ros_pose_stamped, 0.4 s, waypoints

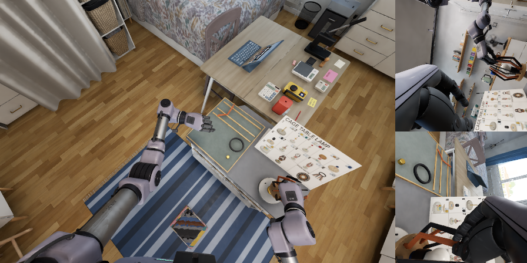R 246 -398 280, 12 -53 -84, 98 20 2, 0, tips 15 40 124, 21 54 125, 5 54 125, -12 43 55, -28 40 51. L 512 -37 317, 18 -83 -53, 55 53 -65, 8, tips 15 -30 125, 22 -63 126, 5 -43 74, -11 -40 66, -27 -38 59. Base. Head 5 69. Camera 216 5 1006, 36 3 -93, 9 -100 0
right_pose: {position: {x: 0.2459, y: -0.3980, z: 0.2796}, orientation: {x: 0.607, y: 0.742, z: -0.174, w: 0.225}}
right_gripper: {position: 0.0000}
right_thumb: {thumb_x: 0.0150, thumb_y: 0.0400, thumb_z: 0.1238}
right_index: {index_x: 0.0211, index_y: 0.0543, index_z: 0.1250}
right_middle: {middle_x: 0.0050, middle_y: 0.0537, middle_z: 0.1250}
right_ring: {ring_x: -0.0118, ring_y: 0.0430, ring_z: 0.0554}
right_little: {little_x: -0.0278, little_y: 0.0403, little_z: 0.0509}
left_pose: {position: {x: 0.5124, y: -0.0374, z: 0.3165}, orientation: {x: 0.212, y: 0.847, z: -0.436, w: 0.216}}
left_gripper: {position: 0.0082}
left_thumb: {thumb_x: 0.0147, thumb_y: -0.0301, thumb_z: 0.1246}
left_index: {index_x: 0.0219, index_y: -0.0632, index_z: 0.1261}
left_middle: {middle_x: 0.0050, middle_y: -0.0434, middle_z: 0.0741}
left_ring: {ring_x: -0.0113, ring_y: -0.0403, ring_z: 0.0658}
left_little: {little_x: -0.0271, little_y: -0.0379, little_z: 0.0593}
base: {forward: 0.0000, left: 0.0000, turn_left: 0.000}
head: {pan: 0.089, tilt: 1.199}

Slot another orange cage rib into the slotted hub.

right_pose: {position: {x: 0.2457, y: -0.3975, z: 0.2704}, orientation: {x: 0.607, y: 0.742, z: -0.173, w: 0.225}}
right_thumb: {thumb_x: 0.0185, thumb_y: 0.0658, thumb_z: 0.1117}
right_index: {index_x: 0.0201, index_y: 0.0394, index_z: 0.1182}
right_middle: {middle_x: 0.0050, middle_y: 0.0418, middle_z: 0.1188}
right_ring: {ring_x: -0.0117, ring_y: 0.0431, ring_z: 0.0553}
right_little: {little_x: -0.0276, little_y: 0.0404, little_z: 0.0509}
left_pose: {position: {x: 0.5123, y: -0.0375, z: 0.3166}, orientation: {x: 0.212, y: 0.847, z: -0.437, w: 0.216}}
left_gripper: {position: 0.0079}
left_thumb: {thumb_x: 0.0148, thumb_y: -0.0304, thumb_z: 0.1247}
left_index: {index_x: 0.0218, index_y: -0.0631, index_z: 0.1261}
left_middle: {middle_x: 0.0050, middle_y: -0.0432, middle_z: 0.0746}
left_ring: {ring_x: -0.0116, ring_y: -0.0407, ring_z: 0.0656}
left_little: {little_x: -0.0274, little_y: -0.0378, little_z: 0.0594}
base: {forward: 0.0002, left: -0.0002, turn_left: 0.000}
